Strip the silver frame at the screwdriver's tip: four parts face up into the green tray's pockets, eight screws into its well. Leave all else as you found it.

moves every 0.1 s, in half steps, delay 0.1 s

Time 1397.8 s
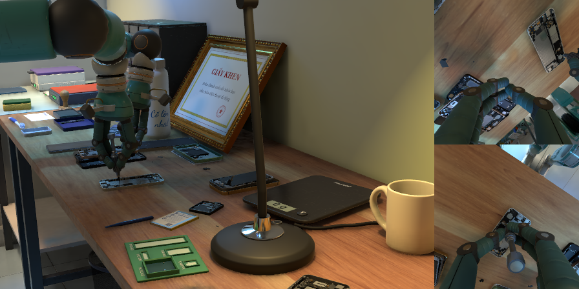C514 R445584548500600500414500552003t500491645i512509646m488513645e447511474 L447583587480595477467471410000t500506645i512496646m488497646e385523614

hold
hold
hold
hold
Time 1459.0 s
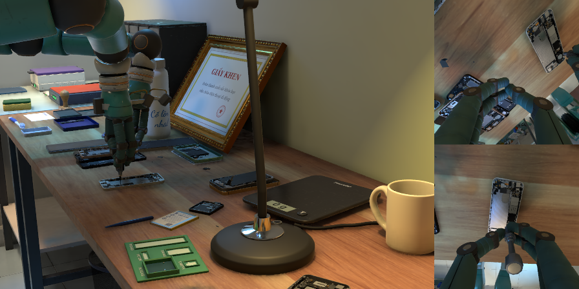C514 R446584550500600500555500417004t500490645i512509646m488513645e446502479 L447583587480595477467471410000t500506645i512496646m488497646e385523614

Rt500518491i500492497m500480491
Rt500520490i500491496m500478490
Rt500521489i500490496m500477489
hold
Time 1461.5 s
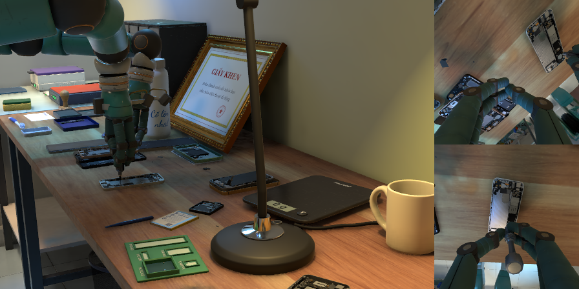C514 R446584550500600500555500417003t500490645i512509646m488513645e446502479 L447583587480595477467471410000t500506645i512496646m488497646e385523614

hold
Ri500490496
hold
hold
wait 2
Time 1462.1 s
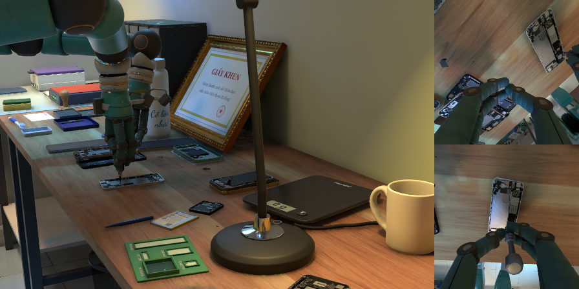C514 R446584550500600500555500417003t500491645i512509646m488513645e446502479 L447583587480595477467471410000t500506645i512496646m488497646e385523614

hold
hold
hold
hold
R500500500
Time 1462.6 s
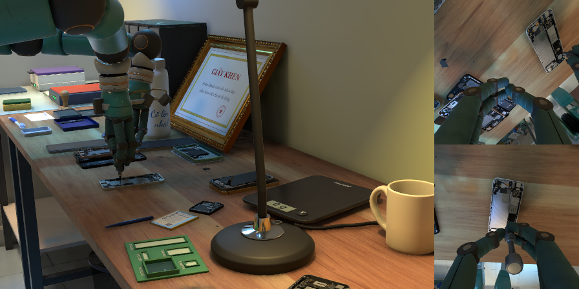C514 R446584550500600500555500417003t500491645i512509646m488513645e446502479 L447583587480595477467471410000t500506645i512496646m488497646e385523614

R500498500
Rt500518491i500492497m500479491
Rt500514493i500496498m500483492
R498500500
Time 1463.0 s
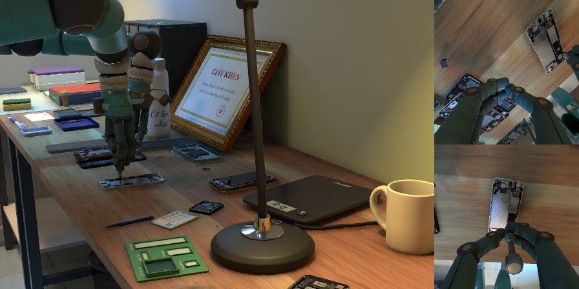C514 R446584550500600500555500417003t500490645i512509646m488513645e446502479 L447583587480595477467471410000t500506645i512496646m488497646e385523614

R498502500
R500504500i500495498
hold
R500504500
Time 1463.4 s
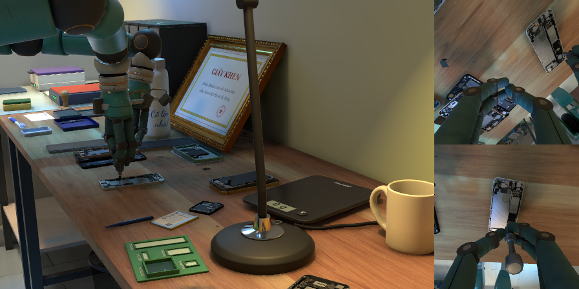C514 R445584550500600500555500417004t500490645i512509646m488513645e446502479 L447583587480595477467471410000t500506645i512496646m488497646e385523614

Rt500517491i500493497m500481491
Rt500519490i500491496m500479490
Rt500521489i500490496m500478490
hold
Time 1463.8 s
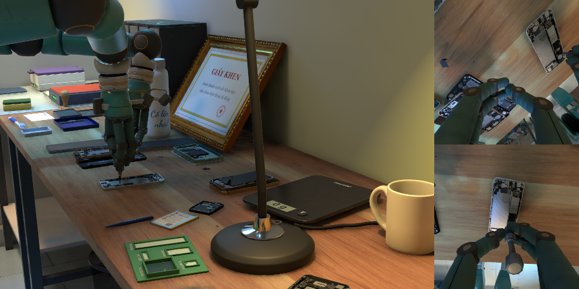C514 R445584550500600500555500417003t500491645i512509646m488513645e446503479 L447583587480595477467471410000t500506645i512496646m488497646e385523614

Rm500478489
hold
hold
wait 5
R500500498
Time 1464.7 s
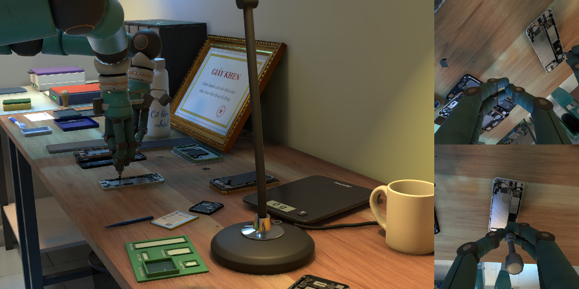C514 R445584550500600500555500417003t500491645i512509646m488513645e446503479 L447583587480595477467471410000t500506645i512496646m488497646e385523614

R500498498
Rt500518491i500492497m500479491
Rt500514493i500495498m500482492
hold
R502502500
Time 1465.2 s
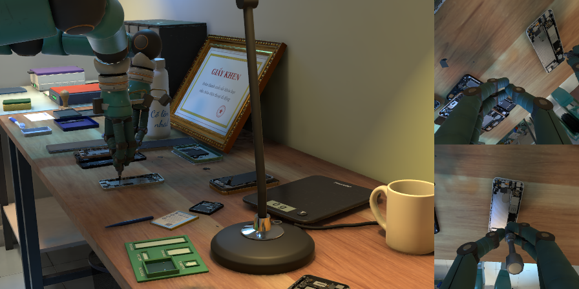C514 R445584550500600500555500417004t500490645i512509646m488513645e446502479 L447583587480595477467471410000t500506645i512496646m488497646e385523614

R502504500i500495498
R500504500
Rt500516492i500494498
R500504500t500518491i500492497m500480491
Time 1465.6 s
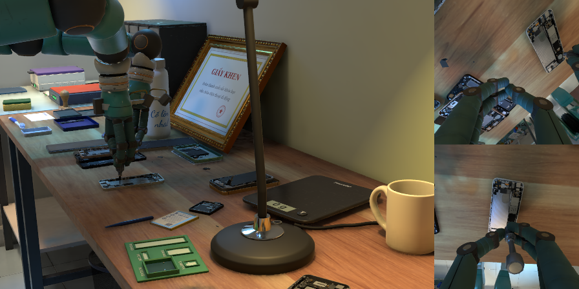C514 R445584550500600500555500417004t500490645i512509646m488513645e446503479 L447583587480595477467471410000t500506645i512496646m488497646e385523614

Rt500520489i500491496m500478490
Rt500521489i500490496
hold
Rm500478489
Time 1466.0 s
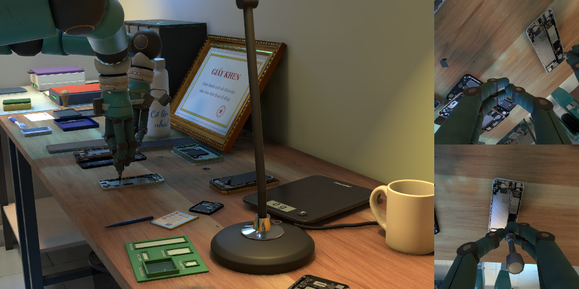C514 R446584550500600500555500417003t500491645i512509646m488513645e446503479 L447583587480595477467471410000t500506645i512496646m488497646e385523614

hold
hold
hold
hold
hold
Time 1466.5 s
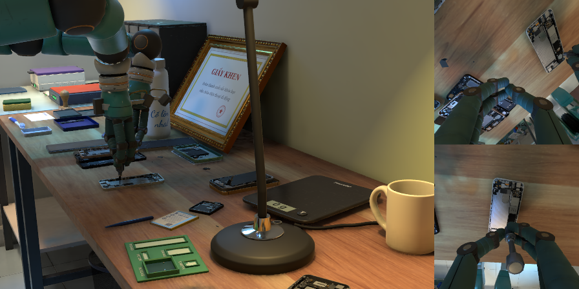C514 R446584550500600500555500417003t500491645i512509646m488513645e446503479 L447583587480595477467471410000t500506645i512496646m488497646e385523614

hold
hold
R500500500
R500498500
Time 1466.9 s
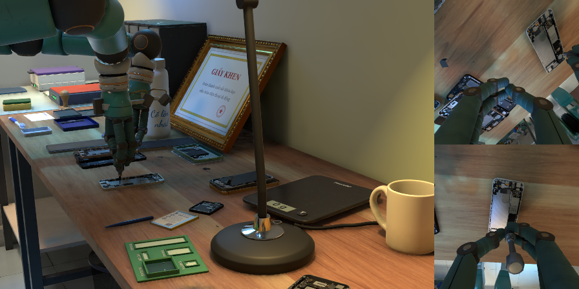C514 R446584550500600500555500417003t500491645i512509646m488513645e446503479 L447583587480595477467471410000t500506645i512496646m488497646e385523614

Rt500518491i500492497m500479491
Rt500514493i500495498m500482492
R500500500
R500502500
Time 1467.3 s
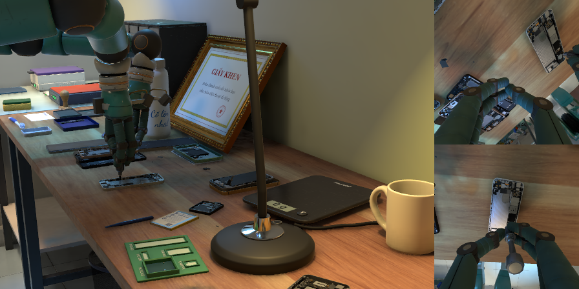C514 R446584550500600500555500417004t500490645i512509646m488513645e446503479 L447583587480595477467471410000t500506645i512496646m488497646e385523614

R500504500
R500504500
Rt500516493i500494498
Rt500518491i500492497m500480491
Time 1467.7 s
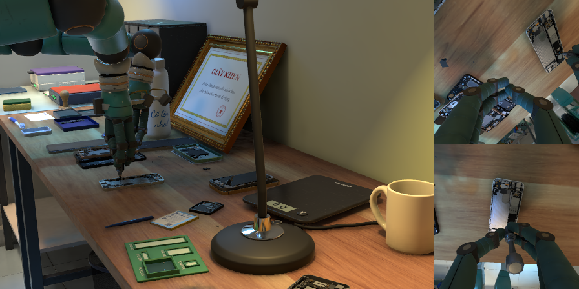C514 R446584550500600500555500417004t500490645i512509646m488513645e446503479 L447583587480595477467471410000t500506645i512496646m488497646e385523614

Rt500520490i500491496m500478490
Rt500521488i500490495m500478489
Rt500521489
Ri500490496
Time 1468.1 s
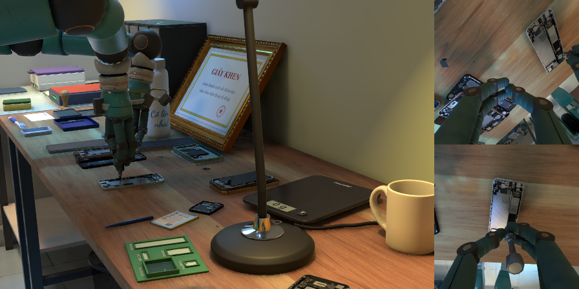C514 R446584550500600500555500417003t500491645i512509646m488513645e446503479 L447583587480595477467471410000t500506645i512496646m488497646e385523614

hold
R500504498
hold
hold
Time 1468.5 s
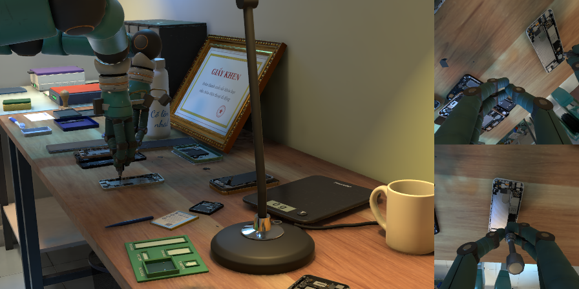C514 R446584550500600500555500417003t500491645i512509646m488513645e446503479 L447583587480595477467471410000t500506645i512496646m488497646e385523614

hold
hold
hold
R500502500
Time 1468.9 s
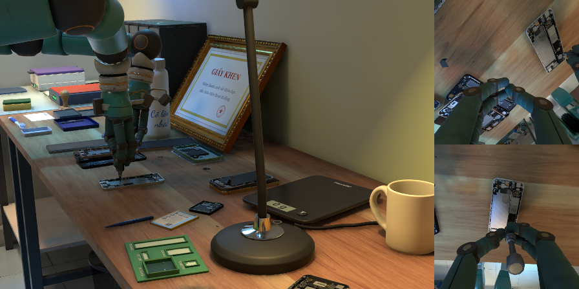C514 R446584550500600500555500417003t500491645i512509646m488513645e446503479 L447583587480595477467471410000t500506645i512496646m488497646e385523614

R500498500
hold
Rt500515493i500494498m500482492
R500500498t500514493i500495498
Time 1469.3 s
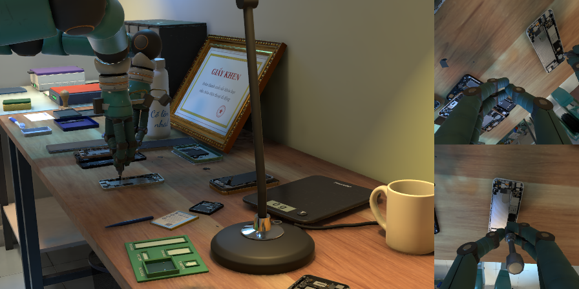C514 R446584550500600500555500417003t500491645i512509646m488513645e446503479 L447583587480595477467471410000t500506645i512496646m488497646e385523614

R500502498
R500504500
R500504500
R500504500t500516492
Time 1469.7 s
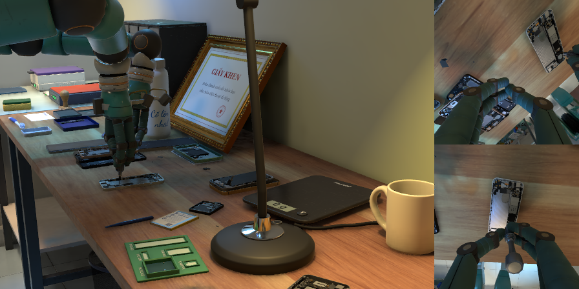C514 R445584550500600500555500417004t500490645i512509646m488513645e446503479 L447583587480595477467471410000t500506645i512496646m488497646e385523614

Rt500518491i500492497m500480491
Rt500520489i500490496m500479490
Rt500521489m500478490
hold
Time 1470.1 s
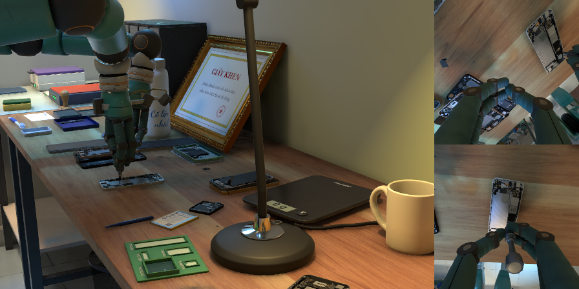C514 R446584550500600500555500417003t500491645i512509646m488513645e446503479 L447583587480595477467471410000t500506645i512496646m488497646e385523614

hold
hold
hold
hold
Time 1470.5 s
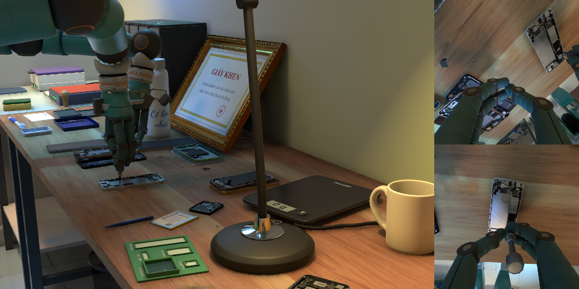C514 R446584550500600500555500417003t500491645i512509646m488513645e446503479 L447583587480595477467471410000t500506645i512496646m488497646e385523614

hold
hold
hold
hold
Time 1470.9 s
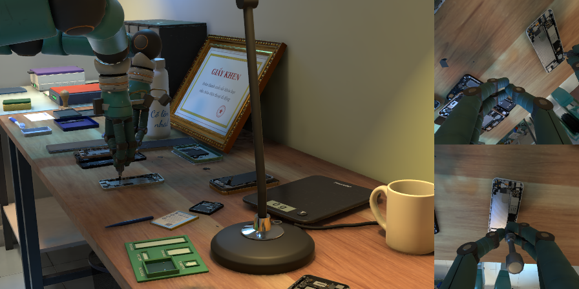C514 R446584550500600500555500417003t500491645i512509646m488513645e446503479 L447583587480595477467471410000t500506645i512496646m488497646e385523614

R500504500500496500500
R498504500500474500500
R498504500500446500500e500504502
R496504501500424500500
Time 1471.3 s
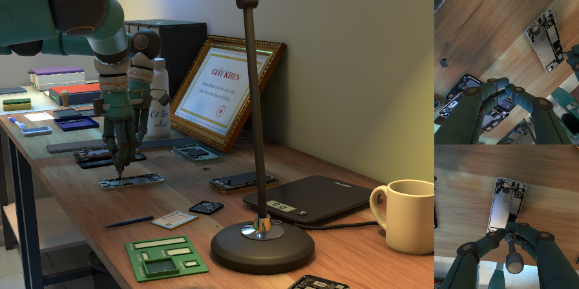C514 R445584550500600500570500429003t500491645i512509646m488513645e446503479 L447583587480595477467471410000t500506645i512496646m488497646e385523614

R496504501500412500500
R496504501498406500500e500504502
R496504499498404500500
R496504499500404500500
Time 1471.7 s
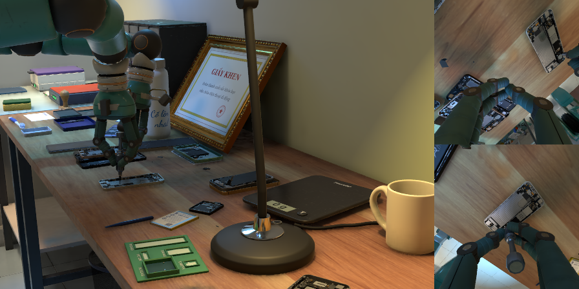C514 R445584550500600500598500478003t500491645i512509646m488513645e446504479 L447583587480595477467471410000t500506645i512496646m488497646e385523614

R495504497500404502500e501506496
R497504496498404500500
R497504496498406500500
R497504496500404500500e501506496
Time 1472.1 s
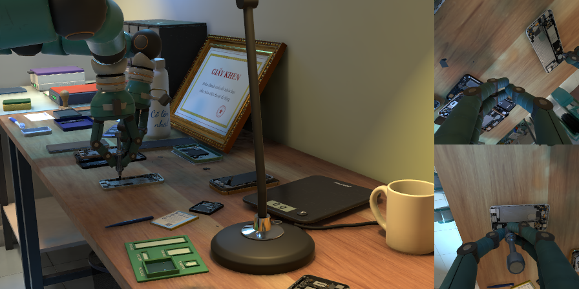C514 R444584550500600499585500553003t500491645i512509646m488513645e447505478 L447583587480595477467471410000t500506645i512496646m488497646e385523614

R497506494500404502500
R499504494500404502500
R499504496498406500500e501506494
R499506496498406500500
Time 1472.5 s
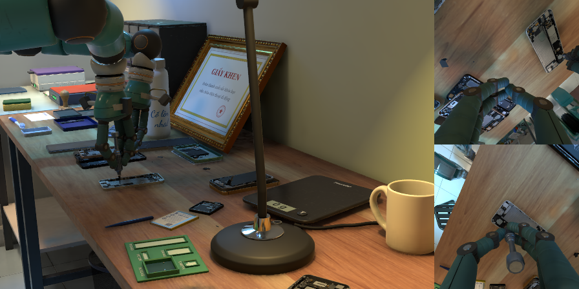C514 R444584549500600500531500595003t500491645i512509646m488513645e447506477 L447583587480595477467471410000t500506645i512496646m488497646e385523614

R499506496498410500500e500500500
R501504496500442500500
hold
hold
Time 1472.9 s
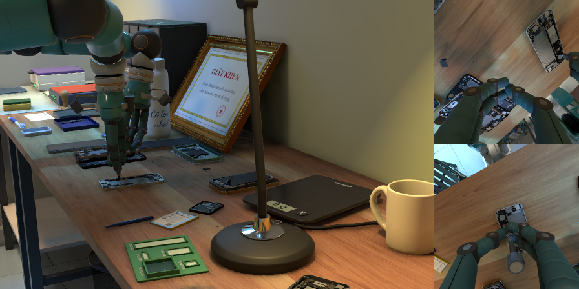C514 R444584548500600500489500599003t500491645i512509646m488513645e447506476 L447583587480595477467471410000t500506645i512496646m488497646e385523614

hold
hold
hold
hold
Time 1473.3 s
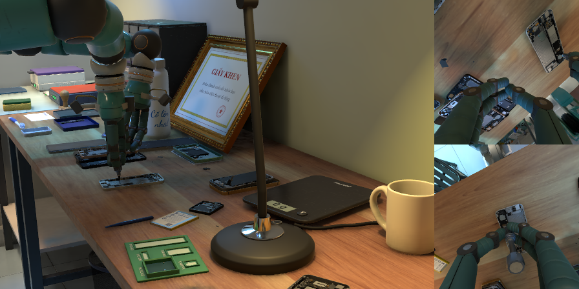C514 R444584548500600500489500599003t500491645i512509646m488513645e447506476 L447583587480595477467471410000t500506645i512496646m488497646e385523614

hold
hold
hold
hold
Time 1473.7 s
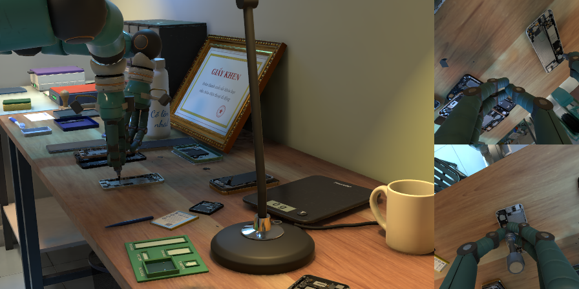C514 R444584548500600500489500599003t500491645i512509646m488513645e447506476 L447583587480595477467471410000t500506645i512496646m488497646e385523614

hold
hold
R500504498498472500500
R500504498498442500500
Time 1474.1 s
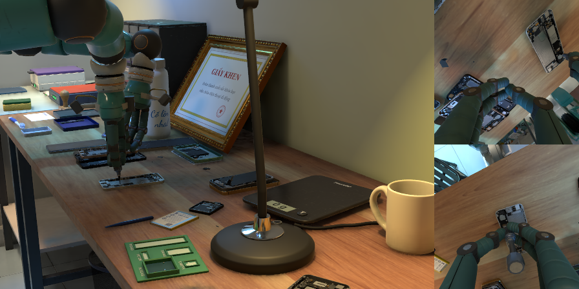C514 R444584548500600500482500598003t500491645i512509646m488513645e447506476 L447583587480595477467471410000t500506645i512496646m488497646e385523614

R502506498500420502500
R502506498500410502500e501506496
R502504498498406500500
R502504498498402500500
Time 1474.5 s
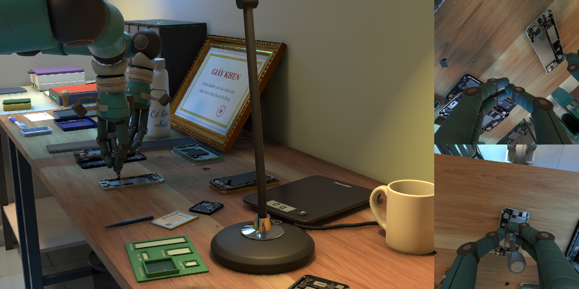C514 R445584548500600500428500569003t500491645i512509646m488513645e447507476 L447583587480595477467471410000t500506645i512496646m488497646e385524614

R504506499500402500500e500502500
R504506499500404500500
R502504500498404500500
R502504502498402500500
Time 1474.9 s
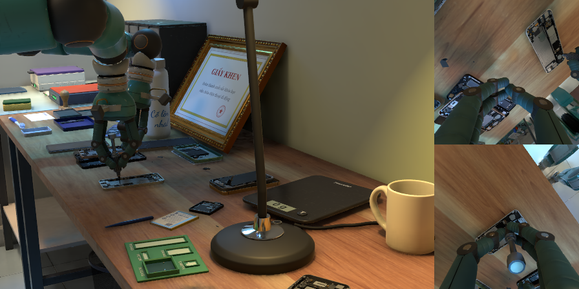C514 R445584548500600500400500506003t500491645i512509646m488513645e447508475 L447583587480595477467471410000t500506645i512496646m488497646e385523614

R502506502500402500500e500504502
R502506502500402500500
R502504502498404500500
R501506504498404500500e499504508
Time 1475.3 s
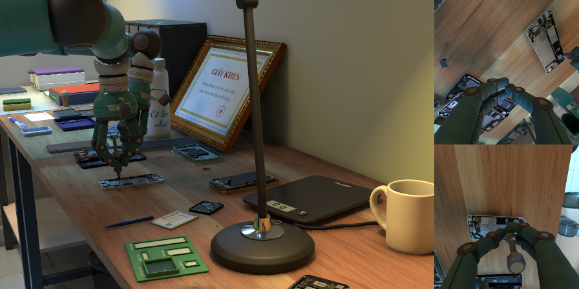C514 R446584548500600500416500446003t500491645i512509646m488513645e447508475 L447583587480595477467471410000t500506645i512496646m488497646e385523614

R501506504498404500500
R498504502498408500500
R498506500500442502500
R500506500500478502500
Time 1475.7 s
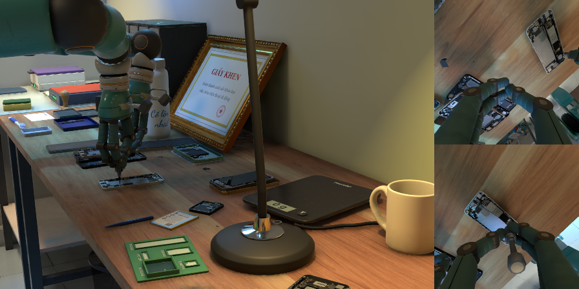C514 R446584549500600500468500405003t500491645i512509646m488513645e447509476 L447583587480595477467471410000t500506645i512496646m488497646e385523614

hold
hold
hold
hold
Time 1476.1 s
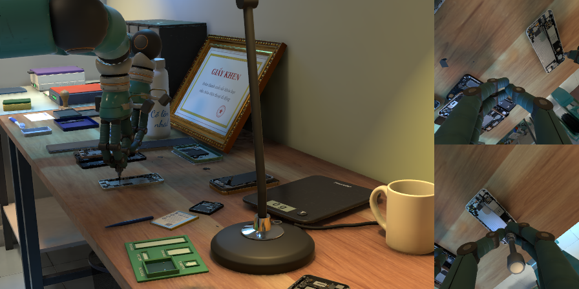C514 R446584549500600500469500405003t500491645i512509646m488513645e447509476 L447583587480595477467471410000t500506645i512496646m488497646e385523614

hold
hold
hold
Ri500489495
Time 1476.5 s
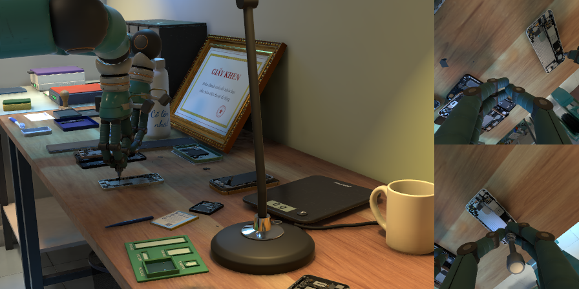C514 R446584549500600500469500405003t500491645i512509646m488513645e447509476 L447583587480595477467471410000t500506645i512496646m488497646e385523614

hold
hold
hold
R498502498
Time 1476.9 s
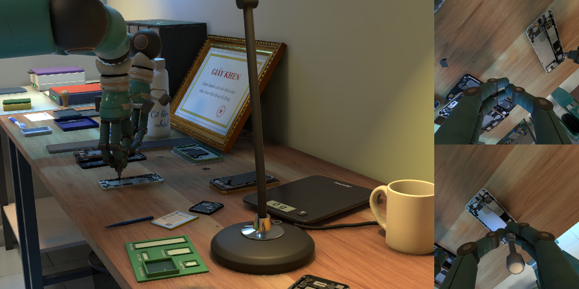C514 R446584549500600500469500405003t500491645i512509646m488513645e447509476 L447583587480595477467471410000t500506645i512496646m488497646e385523614

R498498498
R500498500
Rt500515492i500494497m500482492
R500502500t500514493i500495498m500483493
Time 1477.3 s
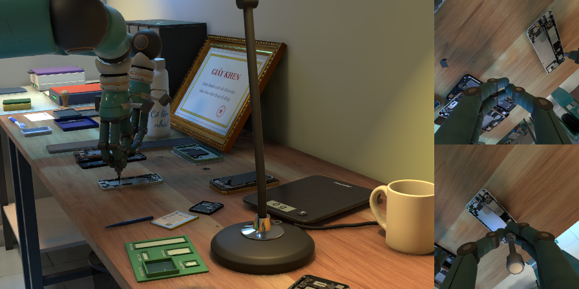C514 R446584549499600500469500405003t500491645i512509646m488513645e447509476 L447583587480595477467471410000t500506645i512496646m488497646e385523614

hold
R500504500
R500504500
Rt500515492i500493497m500482492
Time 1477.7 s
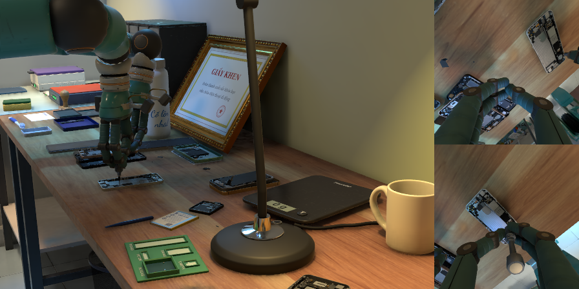C514 R446584549500600500469500405004t500491645i512509646m488513646e447509476 L447583587480595477467471410000t500506645i512496646m488497646e385523614

Rt500518491i500492496m500480491
Rt500520489i500490495m500479490
R500504500t500521489m500478490
Ri500490496
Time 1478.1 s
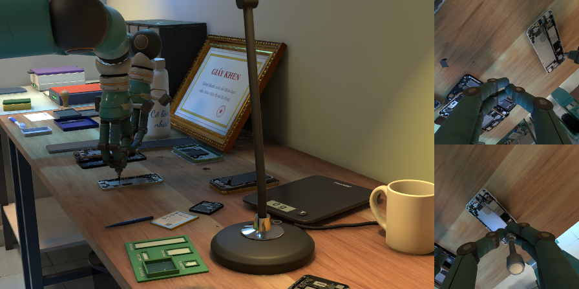C514 R446584549500600500469500405003t500491645i512509645m488513645e447510476 L447583587480595477467471410000t500506645i512496646m488497646e385523614

hold
hold
hold
hold
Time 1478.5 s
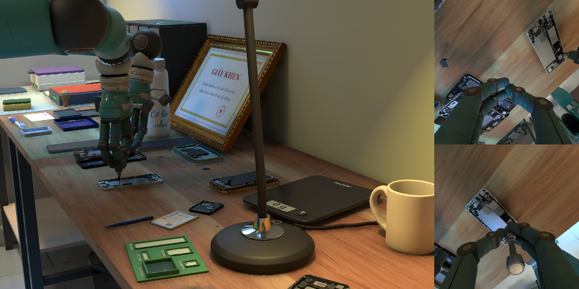C514 R446584549500600500469500405003t500491645i512509646m488513645e447510476 L447583587480595477467471410000t500506645i512496646m488497646e385523614

hold
hold
hold
hold
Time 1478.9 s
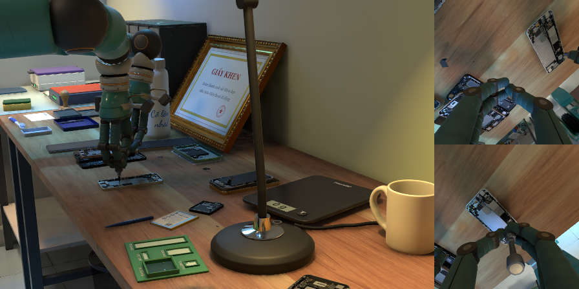C514 R446584549500600500469500405003t500491645i512509646m488513645e447510476 L447583587480595477467471410000t500506645i512496646m488497646e385523614

hold
R500502500
R500500500
R500498498
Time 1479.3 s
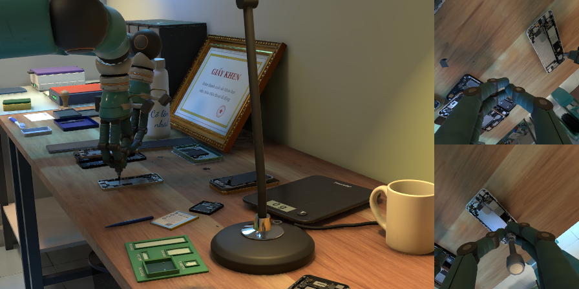C514 R446584549499600500469500405003t500491645i512509646m488513645e447510476 L447583587480595477467471410000t500506645i512496646m488497646e385523614

R498500498t500518491i500491497m500479491
Rt500514493i500495498m500483492
R500504500
R500504500
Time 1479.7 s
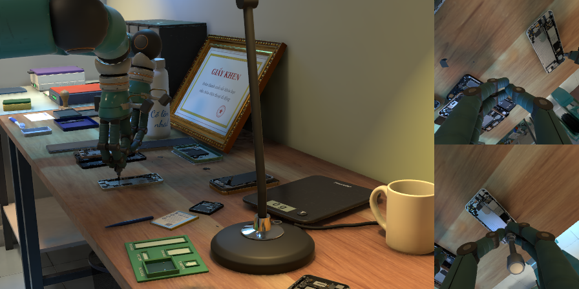C514 R446584549500600500469500405004t500491645i512509646m488513645e447509476 L447583587480595477467471410000t500506645i512496646m488497646e385523614

R500506500t500515492i500494497m500482492
Rt500517491i500492496m500480491
Rt500520490i500490496m500479490
Rt500520489m500478490
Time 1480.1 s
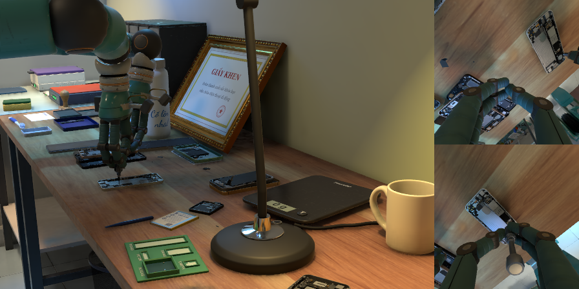C514 R446584549500600500469500405003t500491645i512509645m488513645e447510476 L447583587480595477467471410000t500506645i512496646m488497646e385523614

hold
Ri500490496
hold
hold
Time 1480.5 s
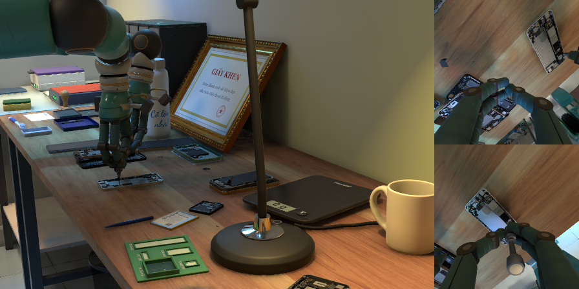C514 R446584549500600500469500405003t500491645i512509646m488513645e447510476 L447583587480595477467471410000t500506645i512496646m488497646e385523614

hold
hold
hold
hold
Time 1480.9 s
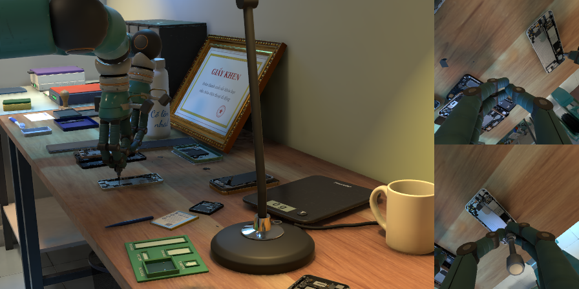C514 R446584549500600500469500405003t500491645i512509646m488513645e447510476 L447583587480595477467471410000t500506645i512496646m488497646e385523614

hold
hold
hold
hold
